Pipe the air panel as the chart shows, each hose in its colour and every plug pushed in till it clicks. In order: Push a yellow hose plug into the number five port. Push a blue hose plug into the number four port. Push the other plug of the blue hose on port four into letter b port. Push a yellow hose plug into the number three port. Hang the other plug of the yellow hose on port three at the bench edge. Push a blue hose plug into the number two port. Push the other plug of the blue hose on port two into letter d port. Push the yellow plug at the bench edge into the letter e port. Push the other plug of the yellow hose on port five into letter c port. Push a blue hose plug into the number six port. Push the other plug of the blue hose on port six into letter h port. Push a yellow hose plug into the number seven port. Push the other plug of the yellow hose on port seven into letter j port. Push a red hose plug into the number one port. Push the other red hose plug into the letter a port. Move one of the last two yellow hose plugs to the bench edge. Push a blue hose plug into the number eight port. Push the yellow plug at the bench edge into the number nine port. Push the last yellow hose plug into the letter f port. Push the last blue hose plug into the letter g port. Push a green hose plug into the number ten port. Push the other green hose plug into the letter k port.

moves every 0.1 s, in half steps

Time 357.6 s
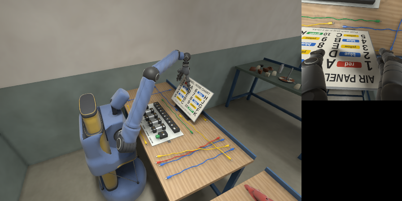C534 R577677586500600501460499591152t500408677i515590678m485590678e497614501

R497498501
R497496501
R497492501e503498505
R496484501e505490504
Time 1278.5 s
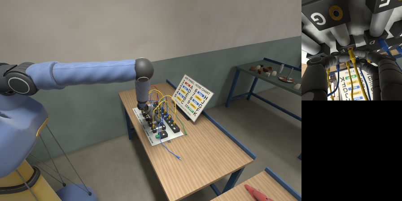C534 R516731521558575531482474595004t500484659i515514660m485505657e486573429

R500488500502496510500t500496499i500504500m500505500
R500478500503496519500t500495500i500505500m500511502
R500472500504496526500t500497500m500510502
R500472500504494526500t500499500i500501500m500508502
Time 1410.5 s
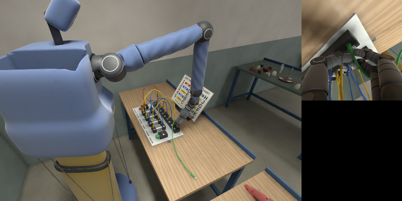C534 R549728491447584486472468409000t500492656i515512660m485500657e574542491

R497520503m500487492
R497524503t500516490i500480490m500488493
R499518502t500516489i500479490m500487492
hold
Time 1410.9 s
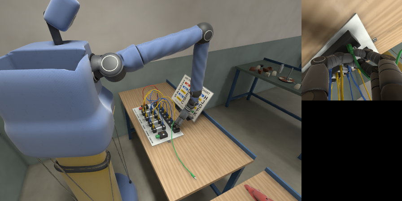C534 R548729492447584486472468410000t500493655i515513658m485500657e574544491

R499516502
hold
R499516502504500502500
hold
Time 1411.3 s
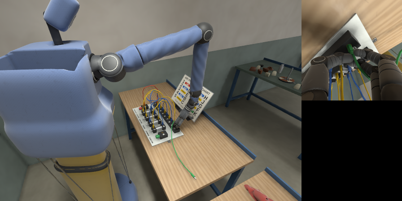C534 R548729492448584486472468410000t500493655i515513658m485500657e574544491

hold
hold
hold
hold
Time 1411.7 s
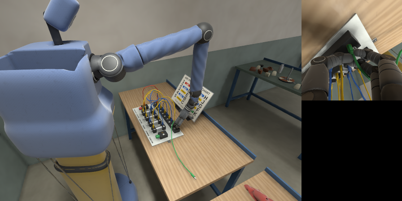C534 R548729492448584486472468410000t500493655i515513658m485500657e574544491

R497504501
R496494500
R495492502
R495492502i500479489
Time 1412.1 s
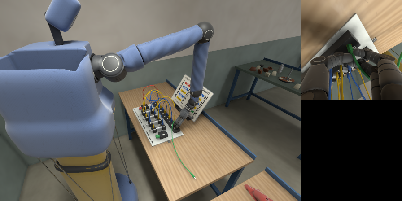C534 R548729492448584487472468410000t500493656i515512660m485500657e574542491

hold
Rt500517487i500479488
R496502500
R496508500i500479488
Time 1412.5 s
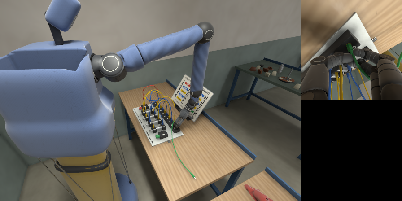C534 R548729491447584487472468409000t500493656i515511660m485500657e574542491

R496508500t500517488
hold
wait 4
Rt500514490i500482491m500490493
Rt500501497i500494496m500504498
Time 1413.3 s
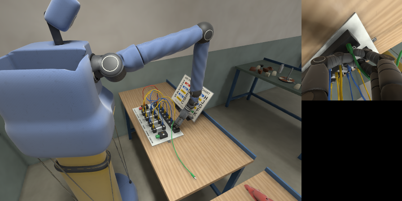C534 R548729491448584487472468410000t500493656i515511659m485500657e574543491

Rt500486504i500508500m500519502
Rt500481503i500513501m500517502
Rt500480504i500514502m500521503
R496498498t500489501m500512502
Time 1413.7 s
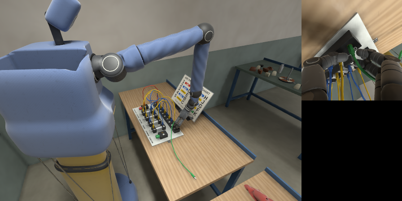C534 R548730492447584487472469409022t500476658i515523660m485518659e575544490

Rt500494501i500503500
hold
Ri500499500
hold
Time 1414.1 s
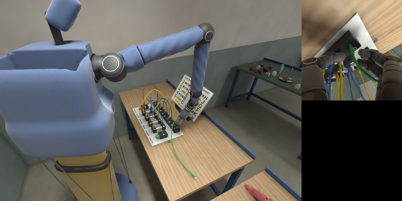C534 R548730492447584488472469409031t500472658i515526660m485525660e575544490

hold
Rt500499501
hold
Rt500500501
R501490498
R511480494t500500501
R522462488t500501500
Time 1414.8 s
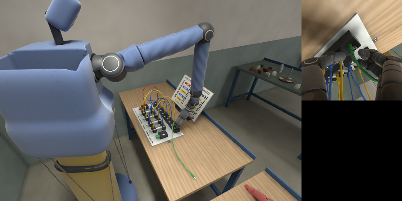C534 R549728492447584488472469409031t500472659i515525660m485525660e574542490

R531444482e485460511
R531424482502500496500t500501499e474438515
R528404483501500492500
R522392488505500483500
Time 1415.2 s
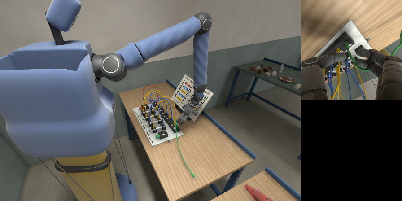C534 R556714489450586488471470409030t500473659i515525660m485525661e568528493

R513390490507500473500
R504394491508500464500e425380519
R499396493510500461500e416382520
R495396496510500459500e412388514
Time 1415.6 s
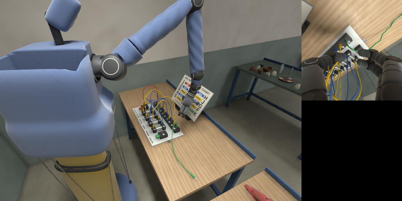C534 R558692487472596494465484408030t500473658i515525660m485525660e552501497

R493396497510500459500e409392506
R493402497508498464500e421404481
R493416497506498474500e448418438
R495434496502500484500e475436414
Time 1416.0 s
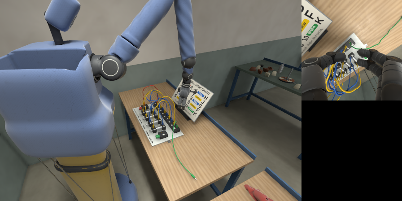C534 R558675487495600500464498407030t500473658i515525660m485525660e535478491

R497452497e491458416
R496470498e500478442
R497486501500500500500
R497494501
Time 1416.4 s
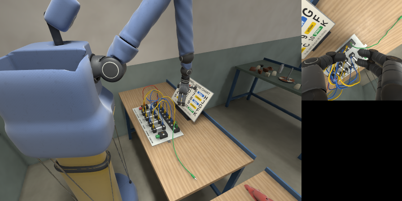C534 R557666487500600501463501407030t500473658i515525660m485525660e532472478

hold
hold
hold
R498498495
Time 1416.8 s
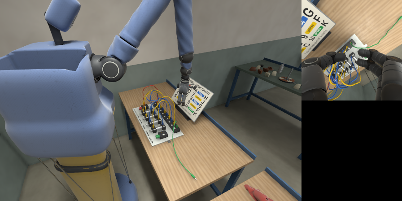C534 R557666487500600501463501407030t500473658i515525660m485525660e532471478

R500498494
hold
R499498497
hold
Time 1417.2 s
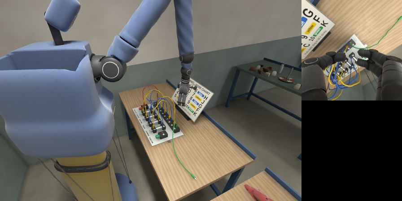C534 R558666487500600501463501407030t500473658i515525660m485525660e532471478

R497498497
hold
B499504500
B495512500
B491522499
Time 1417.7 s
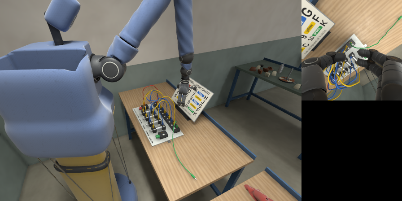C534 R556667486500600501463500407030t500473658i515525660m485525660e530471477

B488532499
B485541498
B482548498
B479555498
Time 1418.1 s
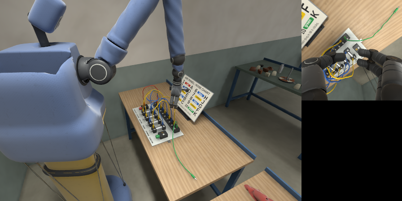C534 R540666478500600501463501407030t500473658i515525660m485525660e514471469

B477560498
B476564498
B476566498
B475567498
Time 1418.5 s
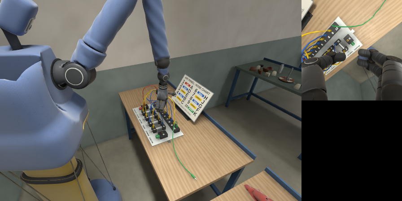C534 R515666467500600501462501407030t500473658i515525660m485525660e490471458

B475566498
B476564498
B478559498
B480553498
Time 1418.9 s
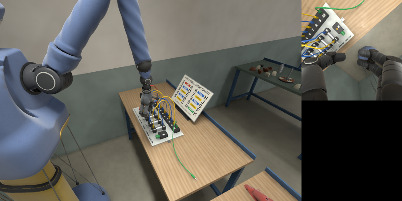C534 R489666455500600501462501408030t500473658i515525660m485525660e464472447

B482546498
B486538499
B489530499
B493520499
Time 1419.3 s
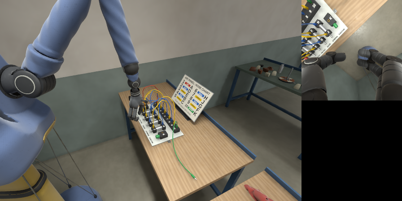C534 R473666448500600501461501408030t500473658i515525660m485525660e449472440

B496509500
hold
hold
hold
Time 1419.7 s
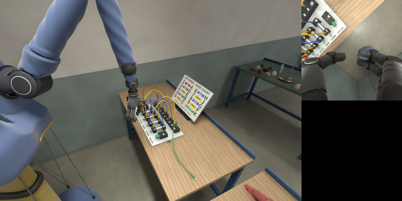C534 R472667447500600501461501408030t500473658i515525660m485525660e446472439

hold
hold
hold
hold
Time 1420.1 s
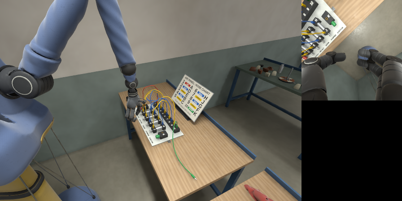C534 R471666447500600501461501408030t500473658i515525660m485525660e446471439

hold
R515498489e521508467
R532498478500502500500e533512438
R552512464500506500500e545526444
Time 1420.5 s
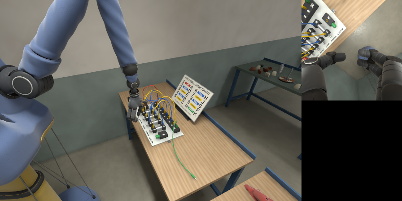C534 R473666446500600501461501408030t500473658i515525660m485525660e448472432

R568530456500508500500e556544470
R588548448500512500500e569562482
R601562443500516500500e578576481
R604570437498520499500
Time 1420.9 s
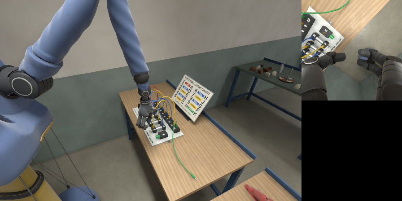C534 R492676436499600501453500412030t500473658i515525660m485525660e461483426

R604570435499522497500
R602570436499524497500
R601570438501524496500
R601572438500524496500
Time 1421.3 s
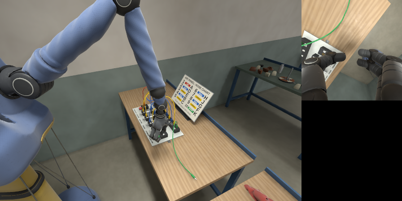C534 R514691423499600501440500420030t500473658i515525660m485525660e475500420

R600572440499524497500
R599574442499522497500
R601576443501522498500
R600578440499520497500
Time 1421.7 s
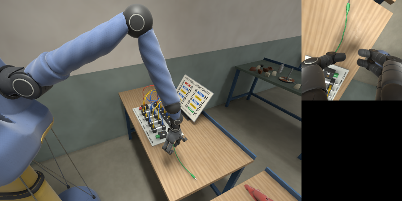C534 R533705412499600500429499430030t500473658i515525660m485525660e486519415

R597576443500518496500
R583568451500514496500
R569556460501510496500
R548542471e523584502
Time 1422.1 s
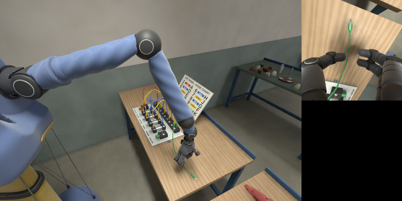C534 R552721402499600500421499439030t500473658i515525660m485525660e494539411

R531530482500502496500
R514514491499502497500
hold
hold
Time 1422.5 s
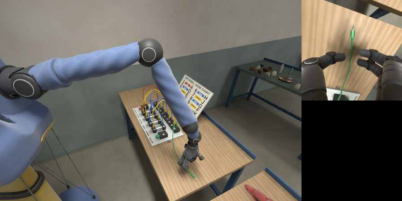C534 R558727398499600500420500440030t500473658i515525660m485525660e495546412

hold
hold
hold
R497498501
hold
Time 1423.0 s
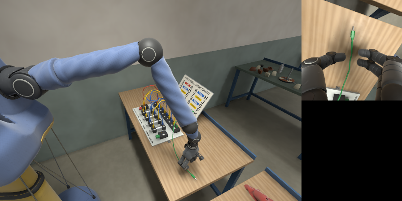C534 R558727398500600500420500441030t500473658i515525660m485525660e495546412

hold
R497496501
hold
hold
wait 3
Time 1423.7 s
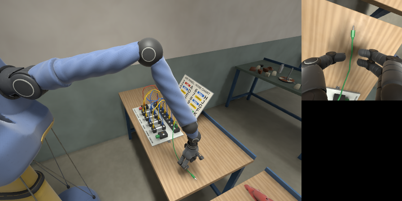C534 R558727399500600500420500441030t500473658i515525660m485525660e495546412

R505508487
R514522475
R520538465
R523550464501502498500
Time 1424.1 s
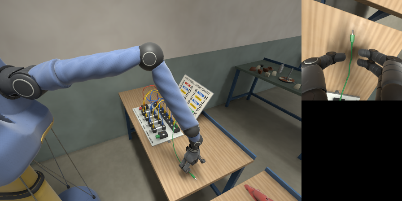C534 R561732395499600500420500441030t500473658i515525660m485525660e496552411

R519558467
R513560477501502498500
R505548487
R500534496
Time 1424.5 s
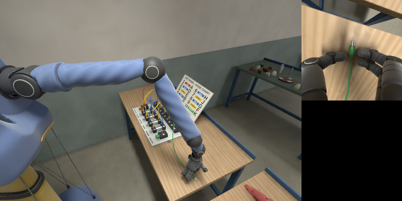C534 R564743390499600500419500442030t500473658i515525660m485525660e498566410

R499518497
R498510499
hold
hold
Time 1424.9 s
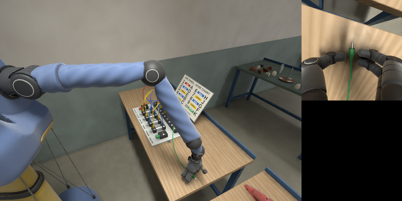C534 R564747389500600500419500442029t500473658i515525660m485525660e498569410

Rt500504500i500496500m500496500
Rt500505500i500495500m500495500
hold
Rt500503500i500495500m500496500
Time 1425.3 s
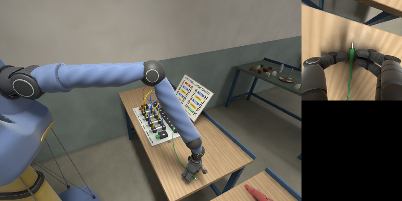C534 R565747389500600500419500442022t500477658i515522660m485521659e498569410

Rm500496501
Rt500503501i500496501m500496501
Rt500503501i500496501m500496501
Rt500504500i500495500m500495500
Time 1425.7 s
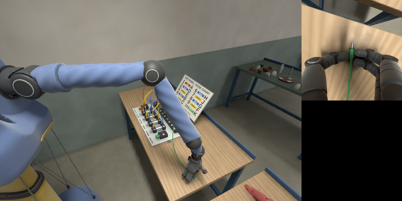C534 R565747389500600500419500442015t500480658i515517660m485517660e498569410

Rt500504500i500495500m500495500
Rt500499500i500500499m500495500
Ri500501500m500495500
Rm500495500
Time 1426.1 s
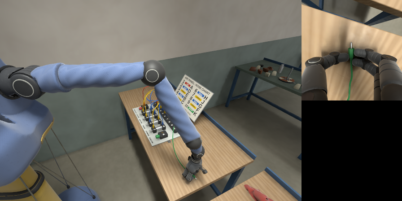C534 R565747389500600500419500442010t500481658i515515660m485512660e498569410

Rm500495500
Rm500495500
Rm500498500
Rt500505499i500497499m500498499
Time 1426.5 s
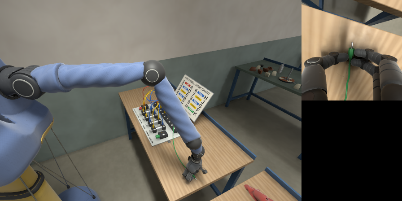C534 R564747389500600500419500442010t500480659i515515660m485508660e498569410

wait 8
R496502499
hold
hold
R496498499
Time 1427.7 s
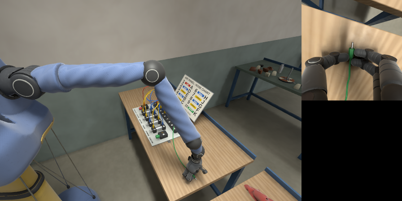C534 R565747389500600500419501442008t500481659i515515660m485509660e498569410

R496492499
R496484499
R497478501t500504498i500497499m500497498
R497482501
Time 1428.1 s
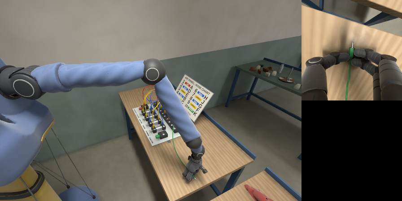C534 R564745389500600500419500442007t500483658i515514660m485509660e498566410

Rt500504498i500497499m500496498
R498496499
Rt500504498i500496498m500495498
Rt500505498
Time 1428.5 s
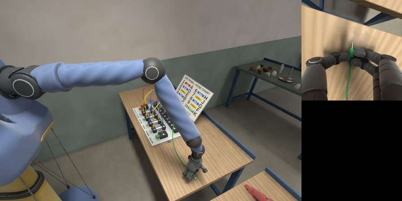C534 R564744389500600500419500442006t500483658i515514660m485509660e498566410

R496484500500502500500i500495498
R496466500500504500500t500506497m500494497
R486444503500512500500t500506497i500494497
R470432506500520500500
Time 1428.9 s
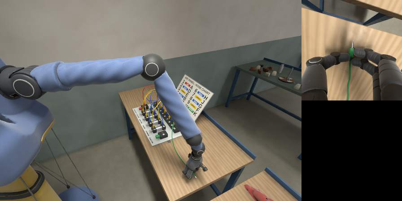C534 R563739390500600500417500445005t500484658i515514660m485509661e498560410

R446432511500532500500
R416444517500542500500t500507497i500494497m500493496
R398466521500550500500t500508496i500493496m500492495
R391486522499554502500
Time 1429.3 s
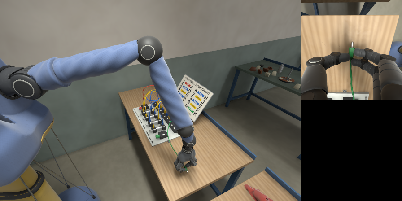C534 R551728392501600500406501466005t500484658i515514660m485509661e494542410

R392506525501558503500t500509496i500492496m500491495
R396514526501560503500
R397522529499560502500
R398524531500560500500
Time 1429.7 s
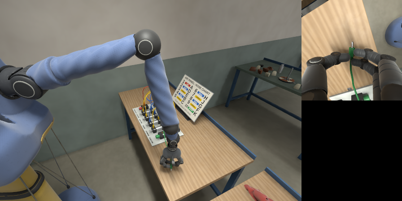C534 R527730398501600500401501513004t500485658i515514660m485508661e493537408

R399526534500560500500
R399530534499558502500
R398536531499554502500
R396542526500552500500
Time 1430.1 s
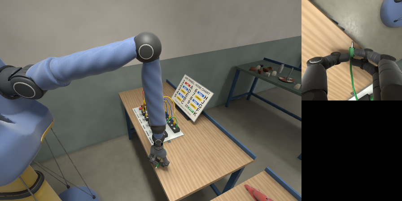C534 R509736405500600500412500548004t500485658i515514660m485508661e494540406

R402542516502544501500
R416540500502532501500
R436532488500520500500
R458524482500510500500
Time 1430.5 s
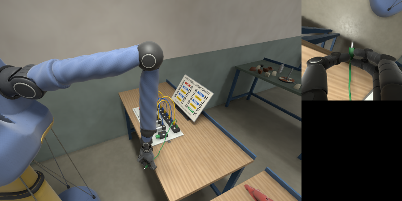C534 R489746407500600500430500572004t500485658i515514660m485508661e496549406

R473514486t500506497i500494497m500493496
R488504491
hold
hold
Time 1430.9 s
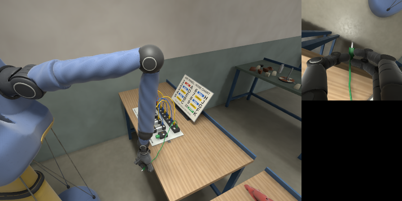C534 R486748405500600500431500573004t500485658i515514660m485508661e496551406

hold
Rt500504497i500496497m500496497
R498498499t500497500i500503499m500505499
Rt500491501i500510500m500514500
Rt500489502i500512500m500516500
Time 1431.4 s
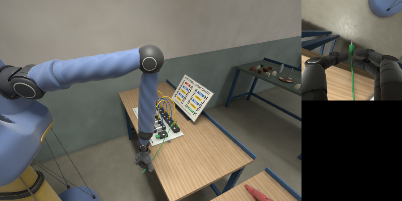C534 R486748405500600500431500573017t500479659i515519660m485517660e496551406

Rt500491500
hold
Rt500499499i500501500
hold
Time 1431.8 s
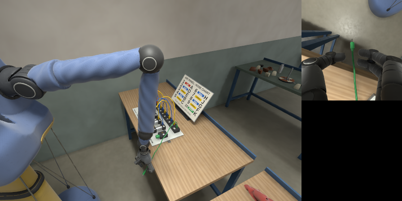C534 R486748405500600500431500573031t500473658i515526660m485526661e496551406

hold
hold
hold
hold
